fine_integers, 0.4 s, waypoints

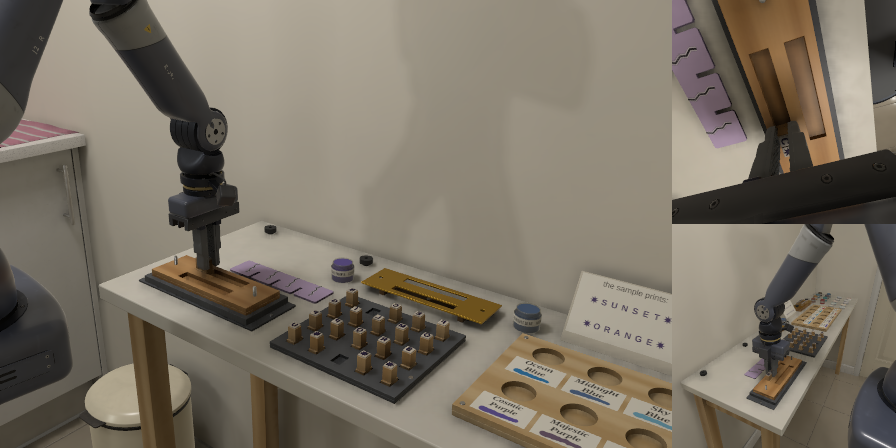R 454 54 46, 0 -1 -100, -99 -14 0, 13. Camera -95 -801 493, 66 66 -36, 71 -70 1
45386,5438,4622,23658,-20629,84,1253

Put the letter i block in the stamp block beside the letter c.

45411,5468,4664,23660,-20627,67,2641
